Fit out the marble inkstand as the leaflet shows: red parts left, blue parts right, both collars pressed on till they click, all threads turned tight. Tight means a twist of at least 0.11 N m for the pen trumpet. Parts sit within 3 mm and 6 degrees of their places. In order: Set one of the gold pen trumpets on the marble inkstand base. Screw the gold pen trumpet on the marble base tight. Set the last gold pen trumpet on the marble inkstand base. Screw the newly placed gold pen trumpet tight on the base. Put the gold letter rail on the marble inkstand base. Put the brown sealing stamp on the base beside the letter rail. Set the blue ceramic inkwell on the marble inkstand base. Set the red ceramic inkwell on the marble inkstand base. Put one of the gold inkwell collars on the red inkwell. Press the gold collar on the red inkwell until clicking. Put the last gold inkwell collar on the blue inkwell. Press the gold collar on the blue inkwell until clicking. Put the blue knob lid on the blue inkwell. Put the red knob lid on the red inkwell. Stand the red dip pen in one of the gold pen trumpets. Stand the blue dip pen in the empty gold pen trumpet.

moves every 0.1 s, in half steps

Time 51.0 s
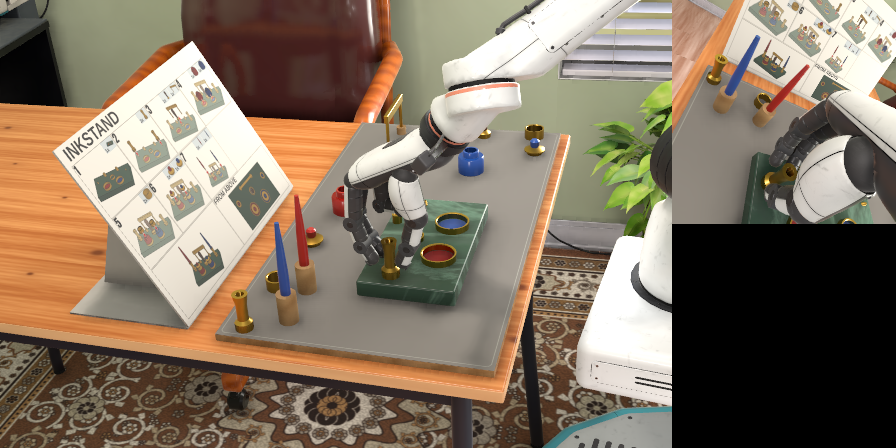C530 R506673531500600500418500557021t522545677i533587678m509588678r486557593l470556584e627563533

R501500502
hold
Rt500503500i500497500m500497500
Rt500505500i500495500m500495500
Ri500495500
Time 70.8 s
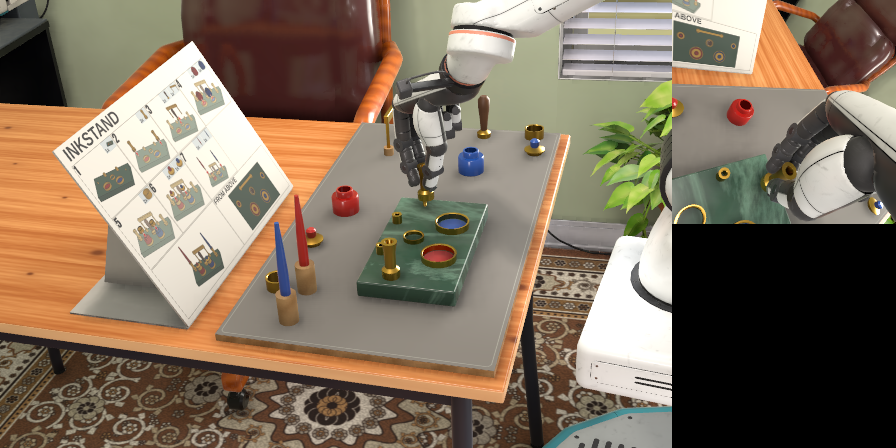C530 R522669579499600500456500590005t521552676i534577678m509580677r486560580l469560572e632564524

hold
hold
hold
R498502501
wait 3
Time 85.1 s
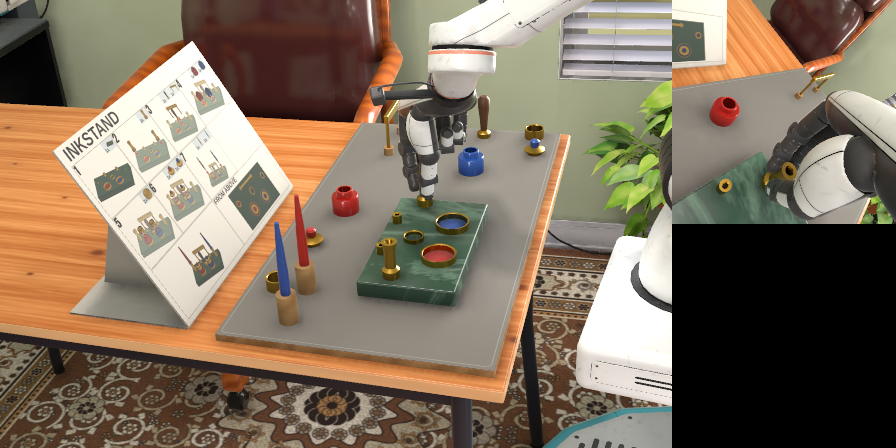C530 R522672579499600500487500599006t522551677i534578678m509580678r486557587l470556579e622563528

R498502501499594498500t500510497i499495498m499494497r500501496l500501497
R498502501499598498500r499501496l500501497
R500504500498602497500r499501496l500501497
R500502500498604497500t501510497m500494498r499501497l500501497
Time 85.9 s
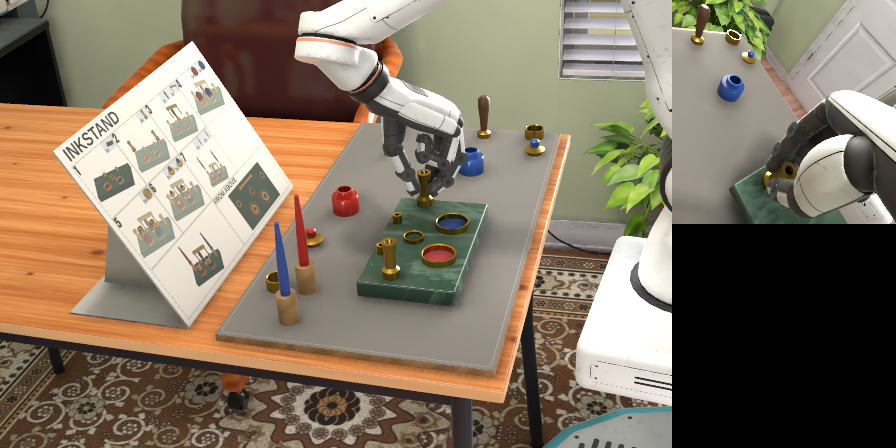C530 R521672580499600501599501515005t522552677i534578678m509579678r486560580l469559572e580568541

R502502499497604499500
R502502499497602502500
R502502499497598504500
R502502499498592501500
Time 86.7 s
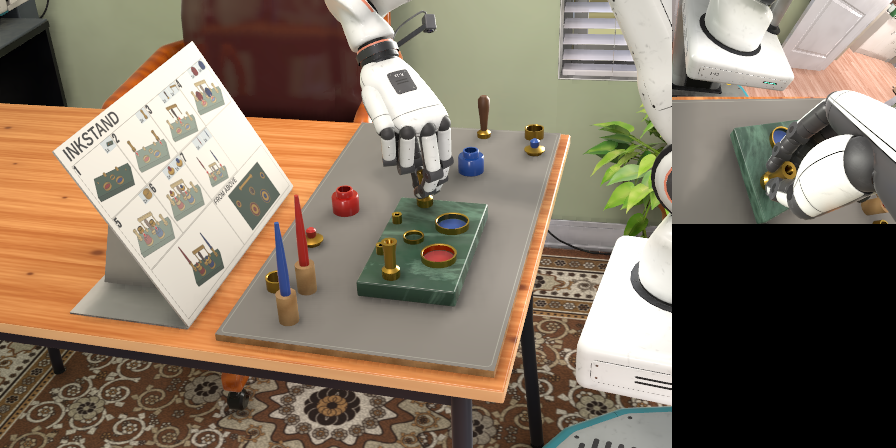C530 R521672580500600500543500410005t522552677i534578678m509578678r486560580l469559572e580571553

Rt499510497m500496498r499501499
hold
Rt499507498i499496499m500497499
Rt500502500i500499500m500499500r501500500
Rt500499500i500501500m500501500
Rt500499500
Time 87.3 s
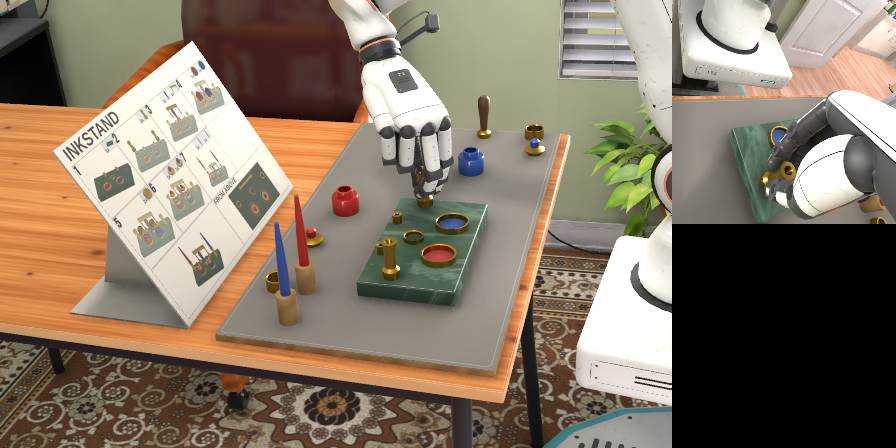C530 R521672580499600500542500409008t523550677i535579678m509579678r486561579l469559572e581571553

R501502497500494500500t500498500i500502500m500502500
R502502499502470499500i500502500m500503500
R500504500503444501500t499495500i500507500m500507500r499499502l500499502
R500504500501424502500t499495499i500508499m500507499
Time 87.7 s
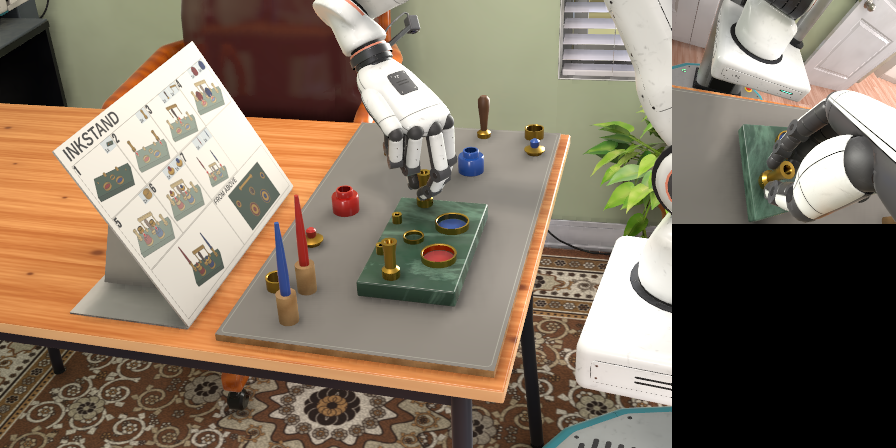C530 R521672580499600500566501424016t522547677i535584678m509584678r486560580l469559573e578571552

R502502499500410500500t499497500i499506500m500505500r499497509l500499506
R502502499502400499500t499500500i499502500r500498506l502496506
R502502499503396498500l501498508
R502502499503392498500r500500503
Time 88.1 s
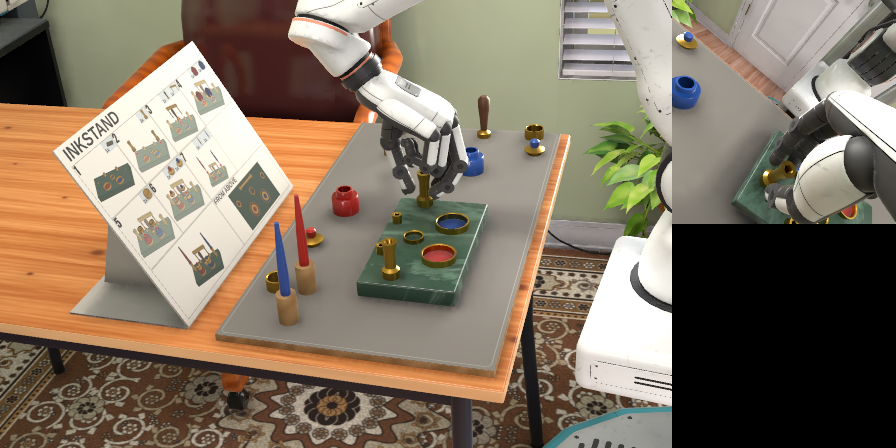C530 R521672579498600499599502489021t521545677i534588678m509588678r486558587l469555581e577570545

R503502501503392498500l500501504
R503500501503392498500r500500503
R503500501502392499500r500500503l501500502
R503500501502392499500r500500503
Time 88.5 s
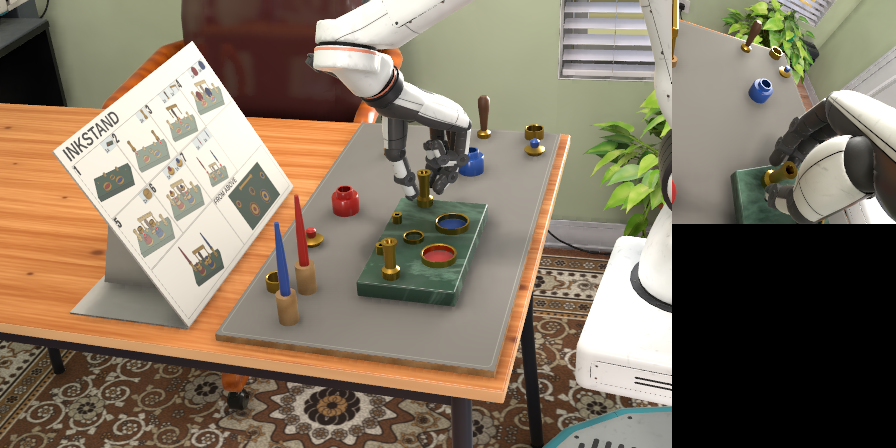C530 R521673579499600498576502564021t521545677i534588678m509588678r486558591l469556584e588565536

R503500501503390501500r500500503
R502498499503394501500
R502498499503398501500
R502500499503404501500
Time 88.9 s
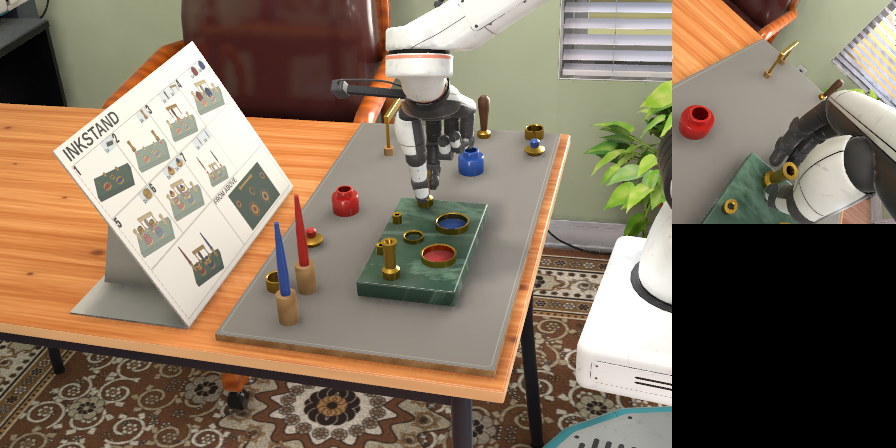C530 R521673579500600498509501600021t521545677i534588678m509588678r486557594l470556585e610562531

R503500501504410503500
R503500501502422503500
R502500499502438503500
R500500500504464503500
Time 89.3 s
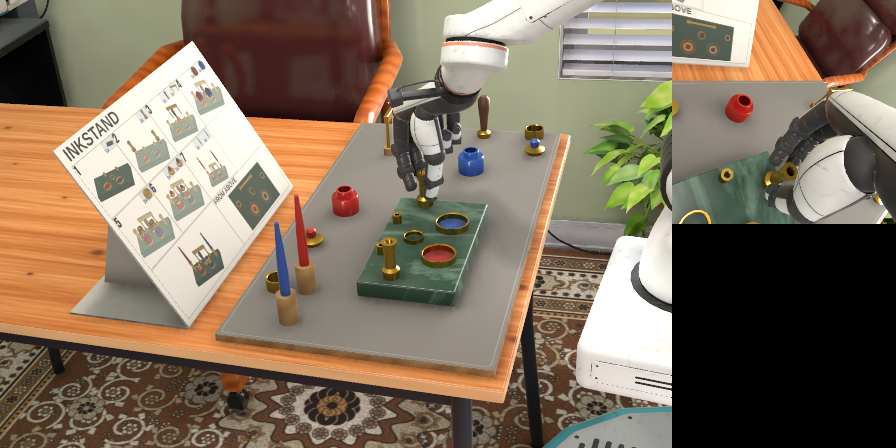C530 R521672579500600499459501591021t521545677i534588678m509588678r486557594l470556585e628564526

hold
hold
hold
Rt500504500i500497500m500497500
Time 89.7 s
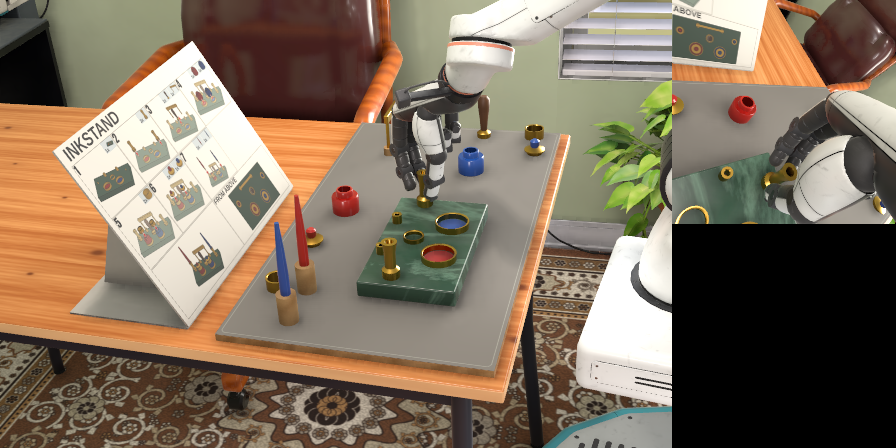C530 R521672579499600500457499590021t521546677i534588678m509588678r486557594l470556585e629564525

Rt500506500i500495500m500495500
Rt500506500i500495500m500495500
Rt500506500i500495500m500494500
R501502502t500501500i500495500m500494500
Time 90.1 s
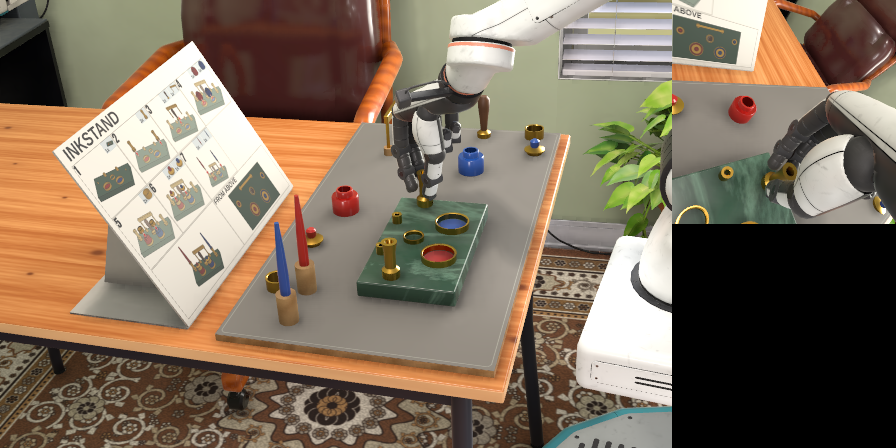C530 R521672579499600500457499590010t521551678i534582678m509581679r486557594l470556585e629564525

Rt500500499i500495500m500494500
Ri500495500m500500499
Ri500494500
Rt500505499i500499499m500496498
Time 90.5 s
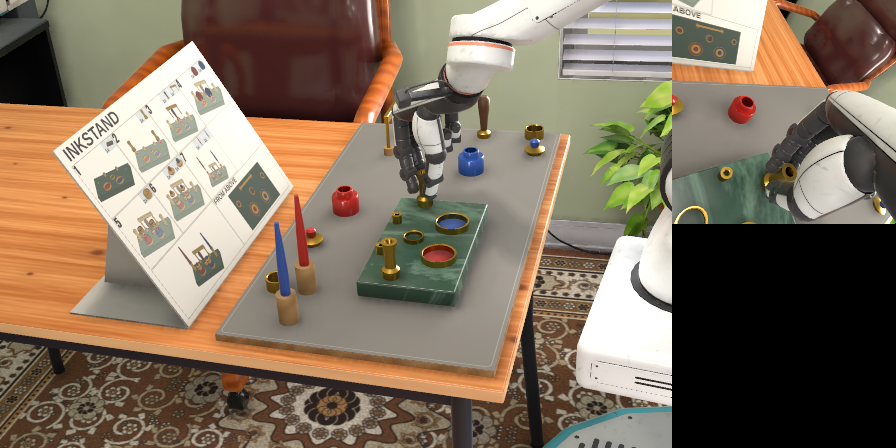C530 R521672580499600500457499590008t521549677i534576679m509581678r486557594l470556585e629564525

Rt500509498i499499498m500493498r500500498l500500498
R502502499500504500500i499500499r500500496l501500496
R502502499500524500500i499498499r500500496
R500502500499546498500t500508498m499494498r500500496l501501496
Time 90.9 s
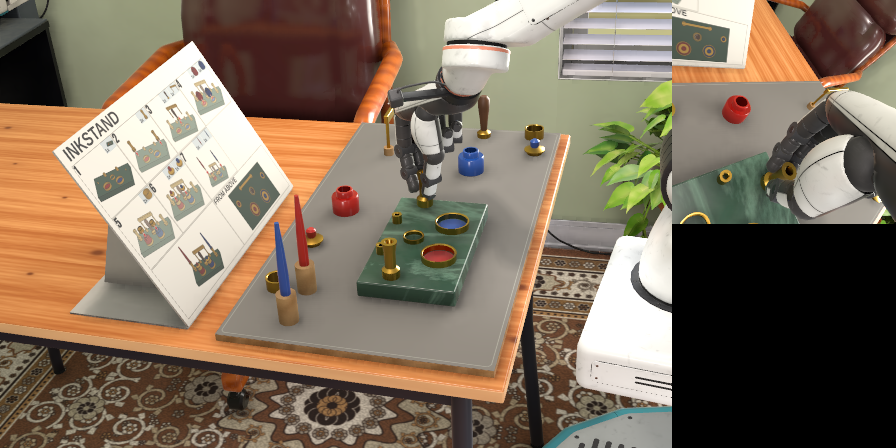C530 R522672579499600500469499595006t522551677i534578678m510580679r486557590l470556581e628564526

R498502501499568498500i499496499r500500496l501501496
R500502500499582498500t500509497i499496499m499493497r500501496
R500502500499590498500t501510497r500501496l500501497
R500504500499596498500t501511497m500493497r500501496l500501497
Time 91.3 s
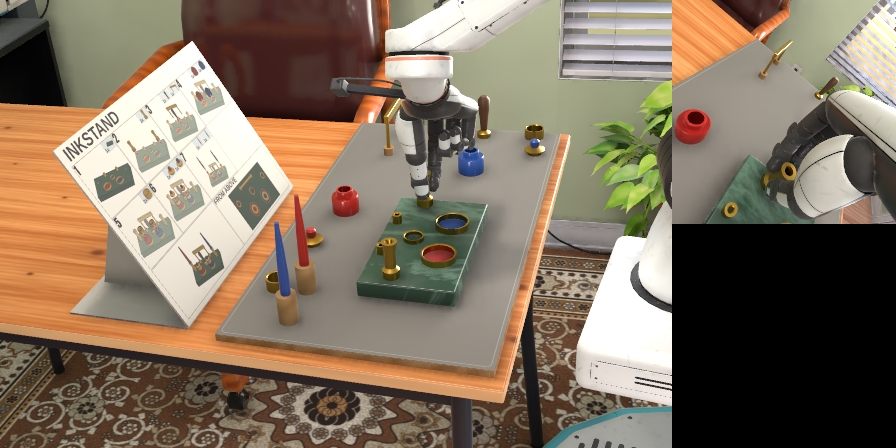C530 R521672580498600500531500595006t522551677i534577678m509579679r486558585l470558577e610562531

R498504501499602498500i499496498r499501496l500501497
R498502501497604499500r499501496l500501497
R498502501497606499500
R498502501496604497500t500510497r500502498l500501498
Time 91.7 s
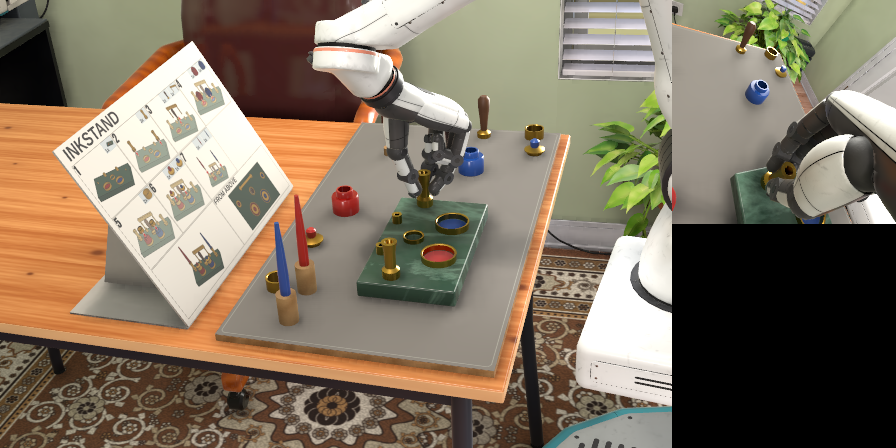C530 R521672580499600501590501544005t522552677i534578678m509579679r486559581l469559573e588565536

R500502500496606497500
R500502500497606499500
R500502500498604501500
R500502500497602502500
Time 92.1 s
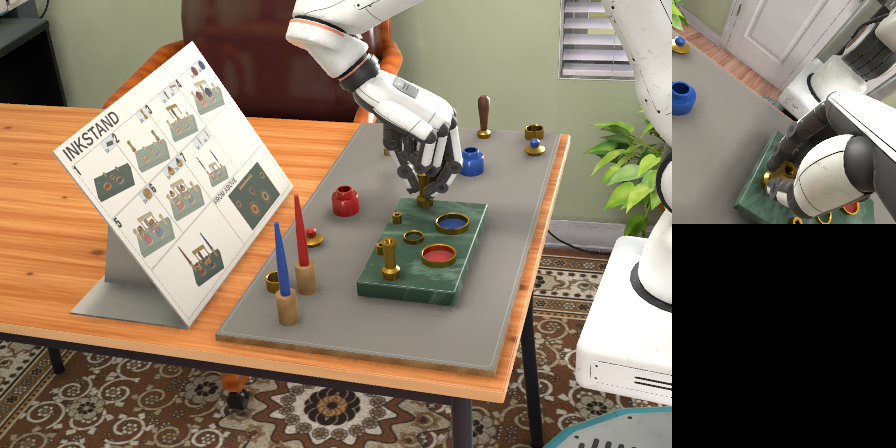C530 R521672580500600501594500466005t522552677i534578678m509579679r486560580l469559572e576571546

R502502499497598504500
R502502499499594503500
R502500499499580503500
R502500499497564504500
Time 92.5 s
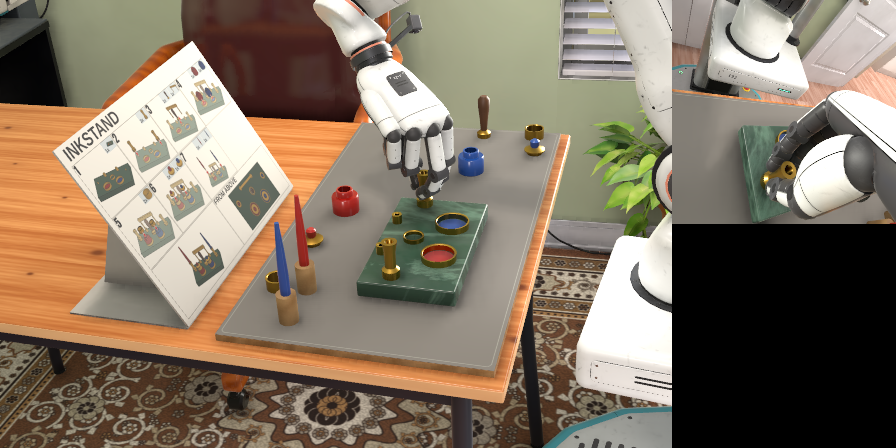C530 R521673580500600501552501415005t522552677i534578678m509578678r486560580l469559572e578571552

R501500497497536504500
hold
hold
Rt499507498i499496499m500496498
Rt500502499i500499499m500499499
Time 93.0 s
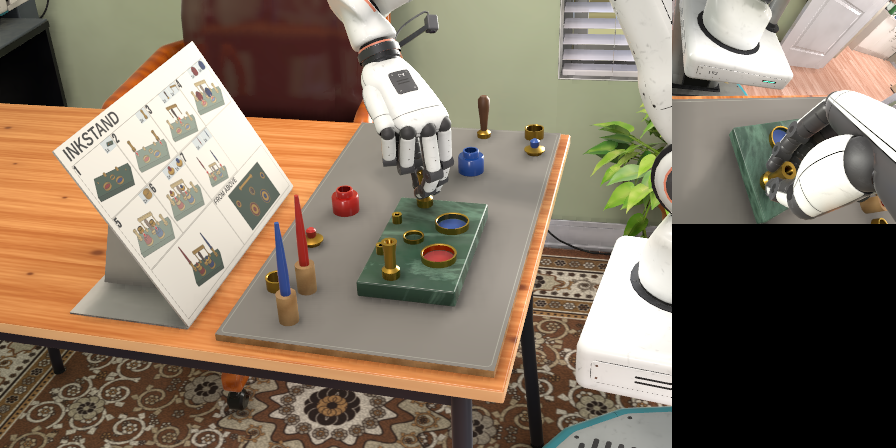C530 R521672580499600500543500410005t522551677i534578678m509578678r486560580l469559572e580571553

Rt500499500i500501500m500501500
R499502498500494500500t500499500i500502500m500501500
R499502498500472500500t500499500i500502500m500502500
R502502499501446502500t500498500i500502500m500503500
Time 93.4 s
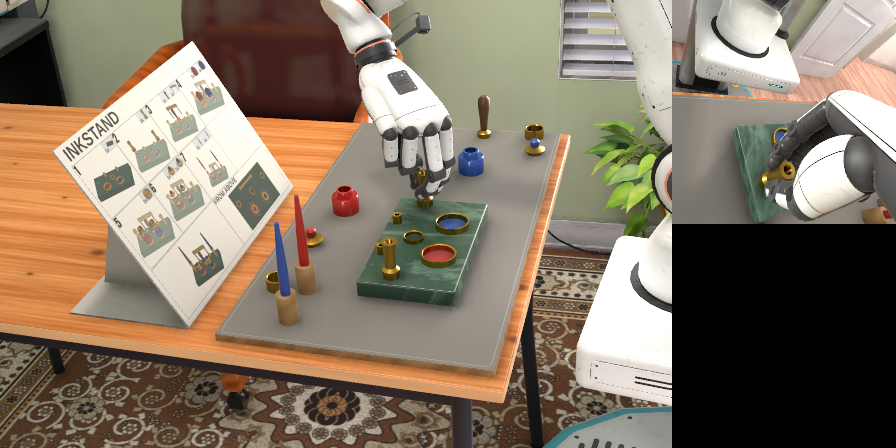C530 R521672580499600500555500416010t523549677i535581678m509580678r486560580l469559572e579571553

R502502499501424502500t499495500i499505500m500507500r500499502l500499502
R501502497502410499500t499494500i499507500m500507500r500496504l500500504
R501502497503400498500t499497500i499505500r500498508l500499505
R502502499503394498500r500499506l501497508
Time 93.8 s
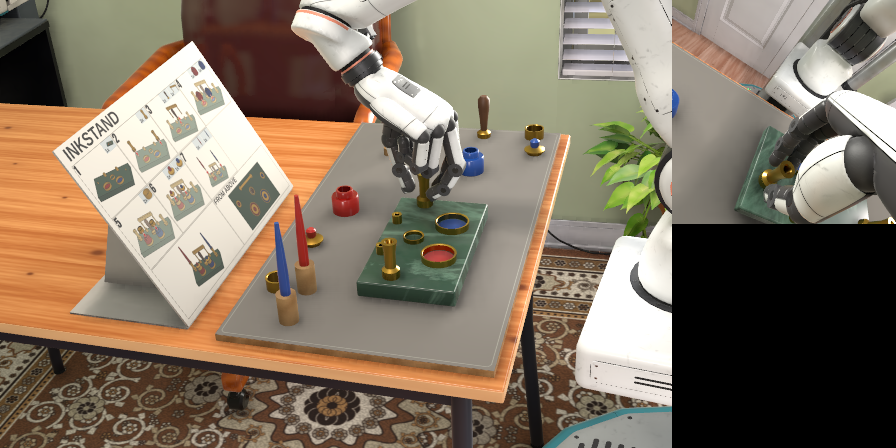C530 R521673579498600499596502470022t522544677i534588678m509587678r486557586l469558577e576571547

R503502501503392496500r500500504
R503502501503394496500r500500503l501499503
R502500499502394499500r500500503l501500503
R502498499502392499500r500500503
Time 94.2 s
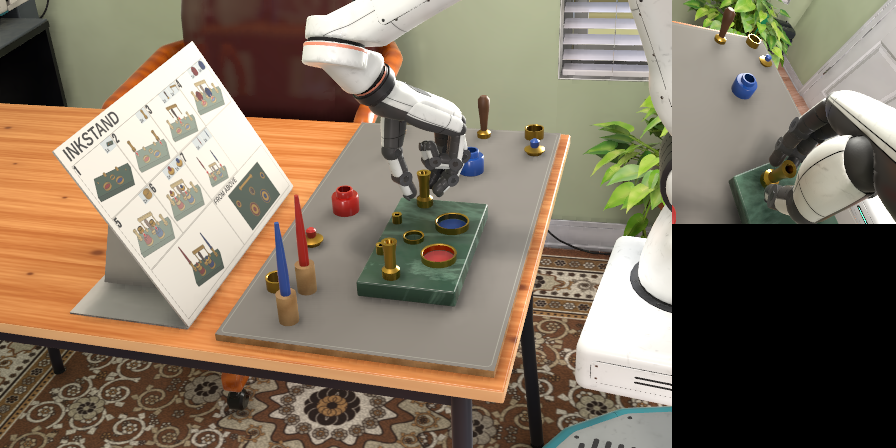C530 R521673579499600498588502548022t522545677i534588678m509588678r486557590l470556583e584567538

R503498501504392500500r500500503
R503500501503392501500r500500503l500499501
R503500501502394499500
R503500501503398501500
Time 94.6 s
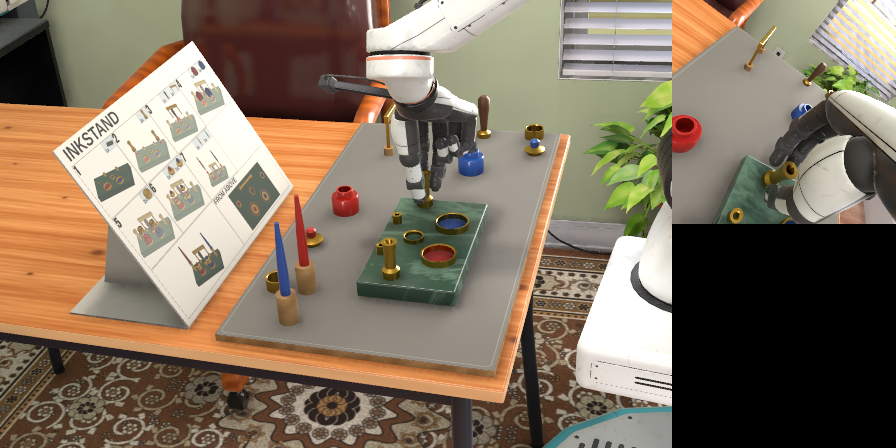C530 R521673579500600498527502596022t522545677i534588678m509588678r486557593l469555585e604562532

R502498499503400501500
R503498501503410501500
R503500501504424503500
R503500501504440503500
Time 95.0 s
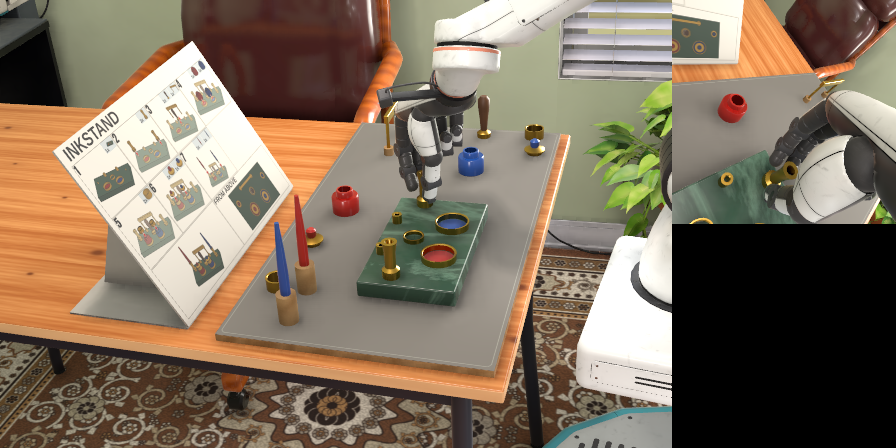C530 R522673579500600499467501594022t522545677i534588678m509588678r486557594l469555585e625563527

R501498502504464503500
hold
hold
R500502500500500500500
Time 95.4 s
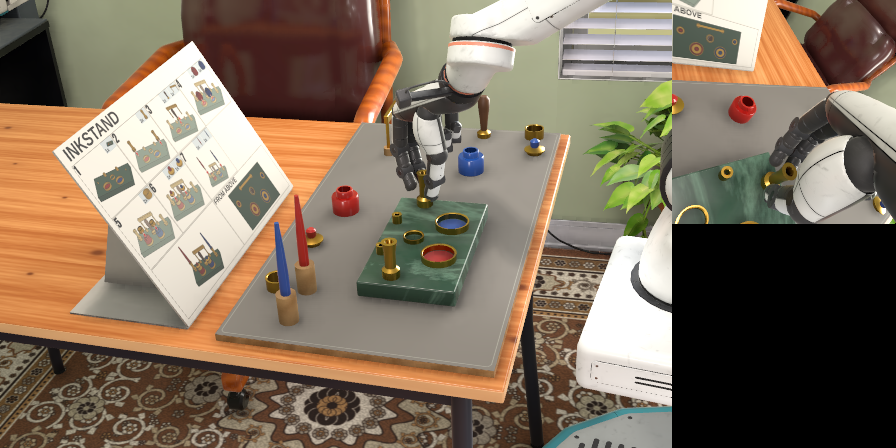C530 R521672579499600500457500590022t522545677i534588678m509588678r486557594l469555585e630564525

hold
hold
Rt500504499i500498500m500496499
Rt500506499i500495500m500494499
Rt500506500
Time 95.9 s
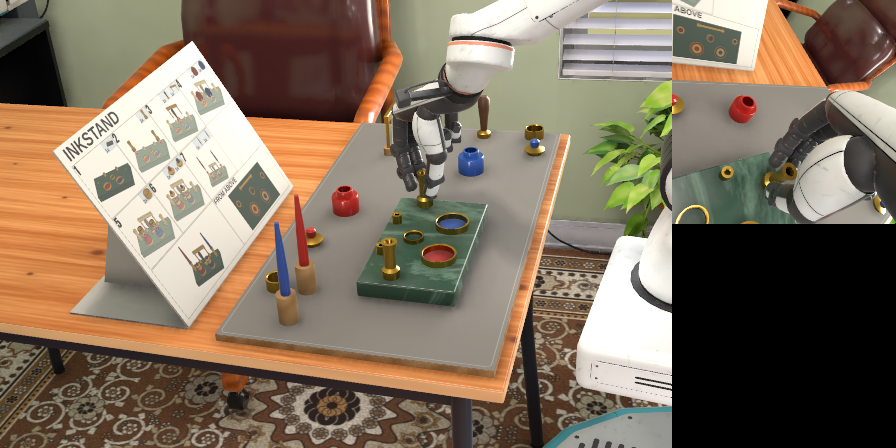C530 R521672579499600500457500590014t522549676i534584678m509583678r486557594l469555585e629564525

Ri500495500m500495500
Rt500503500i500495500m500495500
Rt500499500i500495500m500501500
Ri500495500
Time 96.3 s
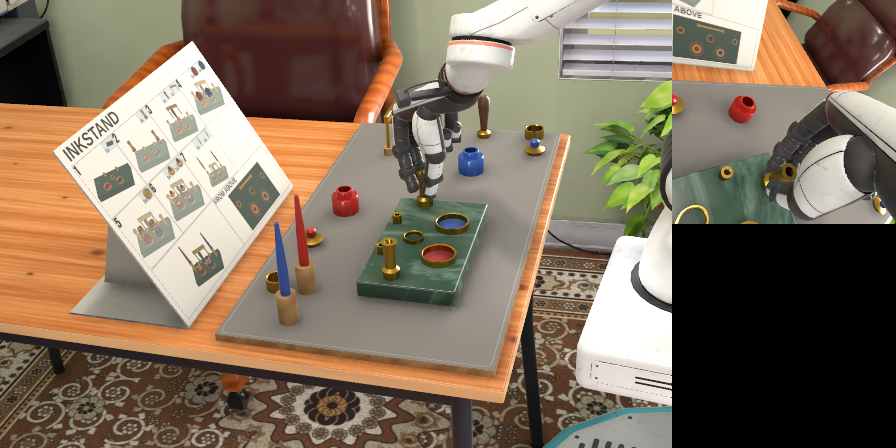C530 R521672579499600500457500590009t522550677i534579678m509582678r486557594l469555585e629564525

R502504499i500495500
Rt500503499i500499499m499498499
Rt500507498i499498498m499496499r500500498l501501498
Rt500509498i499497498m499495499r500500496l501501496
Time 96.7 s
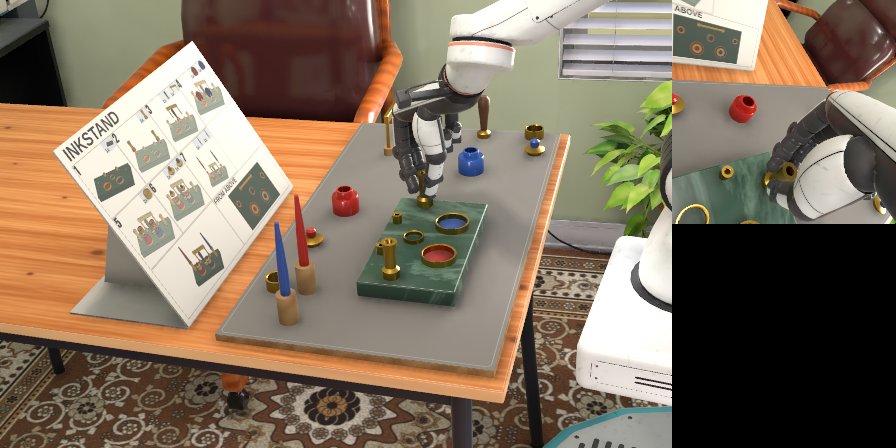C530 R522672579499600500457500590007t522551676i534578678m509582678r486557593l470556583e630564525

Rt500506498i499497499m500496499r500500496
R501502502500504500500r500500496l501501496
R501502502500524500500r500500496l501501496
R500502500500548500500r500500496
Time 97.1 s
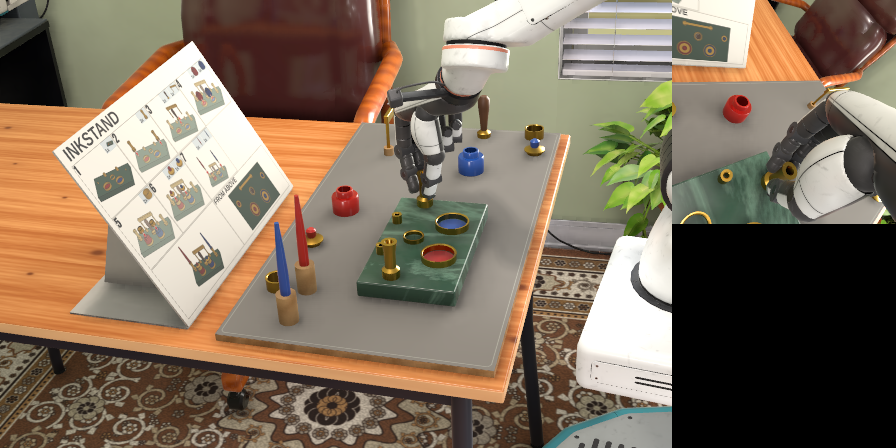C530 R522672579499600500469500595006t521552676i534578678m509581678r486557587l470557578e628564526

R500502500500568500500t500506499r500501496l500501497
R500502500499580498500t501507498i499496498m500496498r499501496l500501497
R498502501499590498500t501508498r499501496l500501497
R500504500499598498500m500495498r499501496l500501497
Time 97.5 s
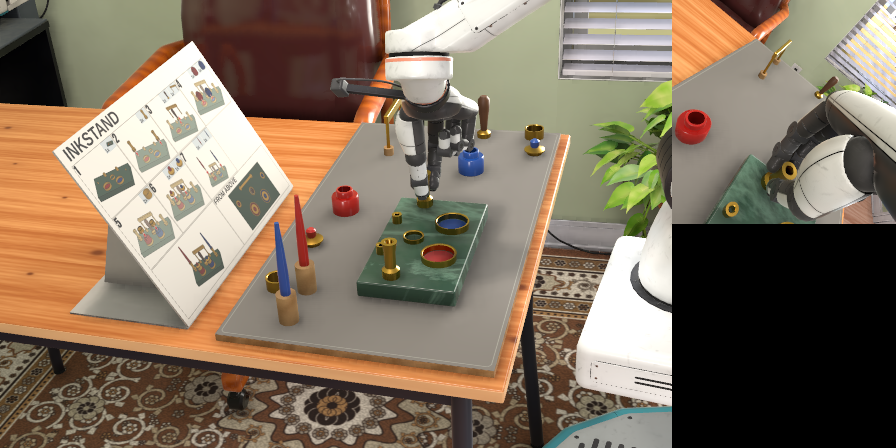C530 R521672579498600501532500595006t522552676i534578677m509581678r486558582l469558574e610562531

R500502500498602497500
R500502500496604497500i499495499r500502498l500501498
R500502500496604497500
R503502501497602499500
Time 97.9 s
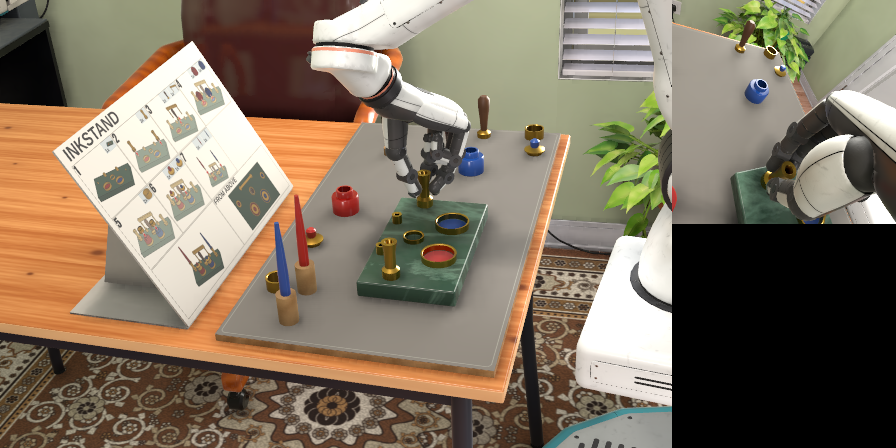C530 R521672580499600501590501543005t522553676i534578678m509581678r486560580l469559572e587566536

R502504499497604499500t500508498i498494498r499502499
R502502499497602499500
R502502499497602499500
R502502499497604502500
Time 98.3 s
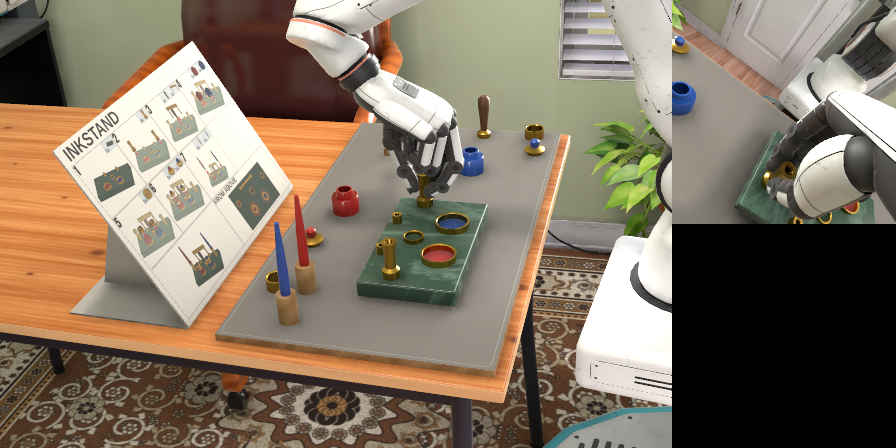C530 R521673580500600501594501465005t522553676i534578678m509580678r485561579l469560572e576571546

R503502496497598502500
R503502496497592502500
R501502497497580504500
R500502496499564503500
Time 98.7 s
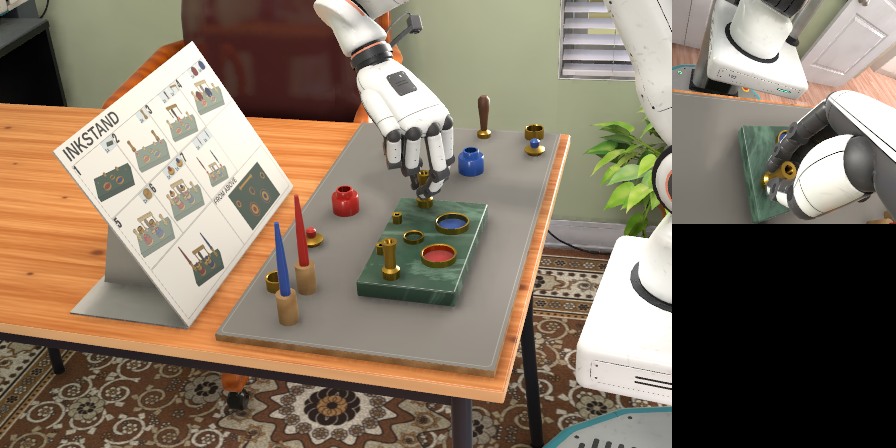C530 R521673580501600501552500414005t522552676i534578678m509580677r485561579l469560572e578572552

R500502496499536503500
hold
hold
R500502496t499507498i499496499m500497499
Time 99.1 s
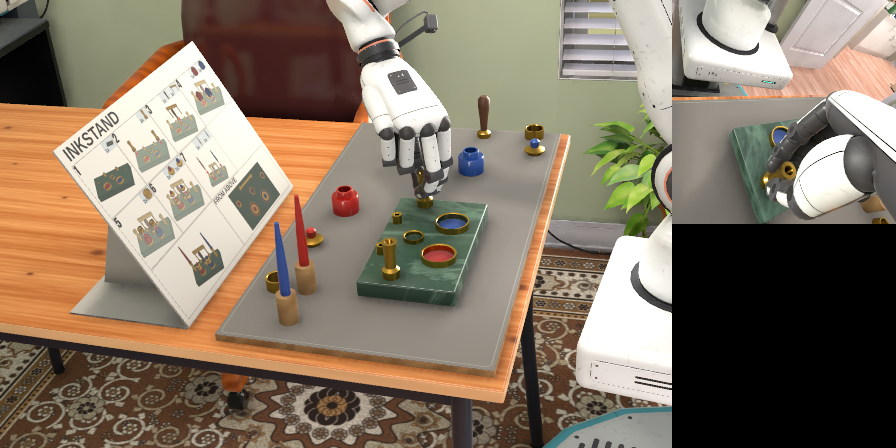C530 R521673580500600500543500410005t522552677i534578678m509580677r485561579l469560572e580571553

Rt500502500i500499500m500499500
Rt500499500i500501500m500501500
R500502496501494502500t500499500i500502500m500502500
R500502496501472502500t500499500i500502500m500502500
R501502497501444502500t500499500i500502500m500503500
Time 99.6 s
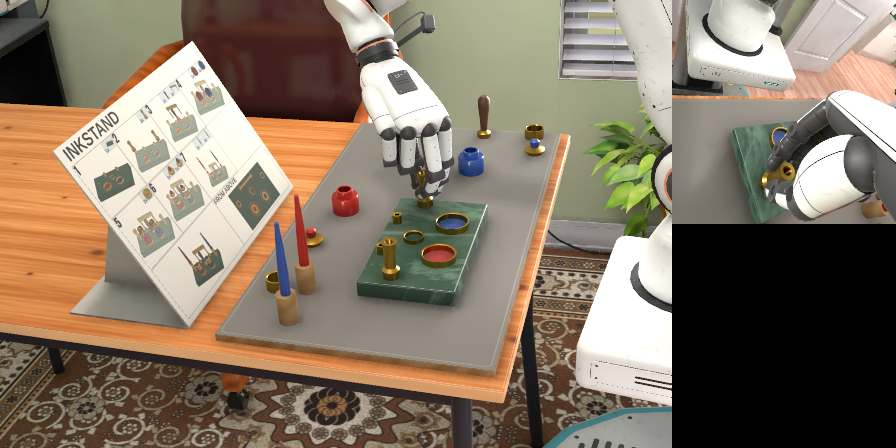C530 R521672580500600500550500413010t523549677i535580679m509581678r485561579l469560572e579571552

R502504499501422502500t499495499i500507499m500506500r500499502l500499502
R502504499500408500500t499494499i500509499
R502502499502400499500t499496499i499507499r500497508l501497507
R502502499502394499500t499500500i499502500r500498506l501498504
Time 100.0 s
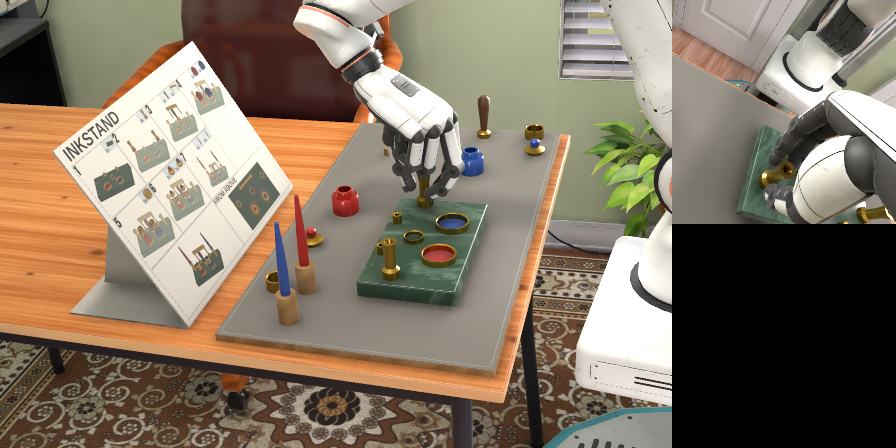C530 R521673579498600499592501461023t522544676i534589677m509587678r485559583l469558575e576571547

R503502501503392498500r501496506l501498507
R503502501503392498500r501498505l501499506
R502500499502392499500l501499506
R503500501502390499500r500500503l501500503
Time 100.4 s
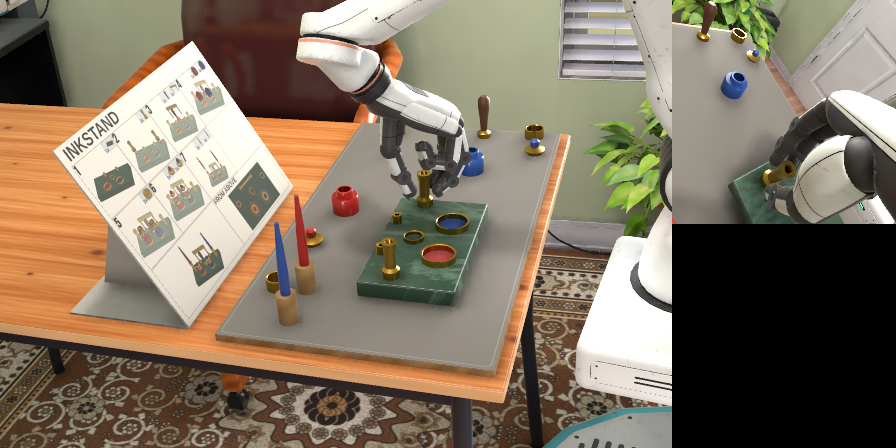C530 R521673579499600499593501538021t521545676i534588678m509587678r487556591l470555583e584567538

R503500501503390501500r499501502
R502500499503392501500r499501502
R502500499503394501500
R503500501503396501500r500501501
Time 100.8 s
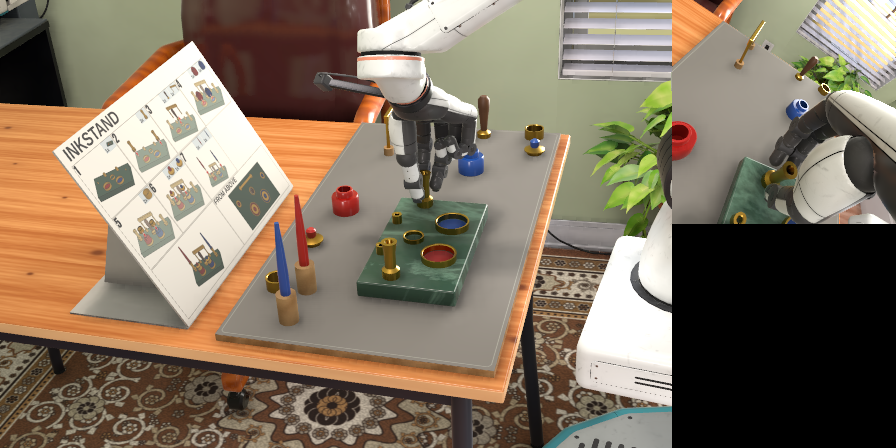C530 R521673579500600499536501593021t521545676i534588678m509587678r486557593l470556584e605562532

R502500499503404501500
R503500498503410501500r500500501
R503500498502422503500
R502500499502440503500
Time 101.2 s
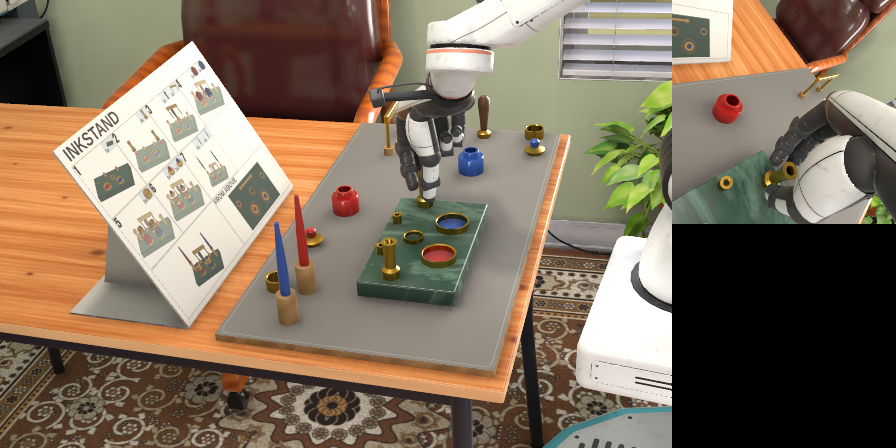C530 R522673579500600499472501596021t521545676i534588678m509587678r486557594l470556584e625563527

R500500500504464503500
hold
R502500499501496502500
hold
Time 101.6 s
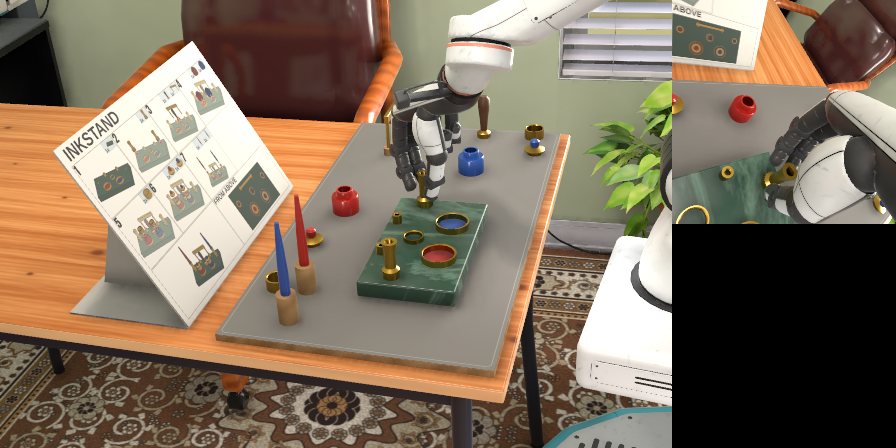C530 R521672579499600500457500590021t521545676i534588678m509587678r486557594l470556584e629564525

hold
R500504500
hold
Rt500504500i500496500m500496500
hold
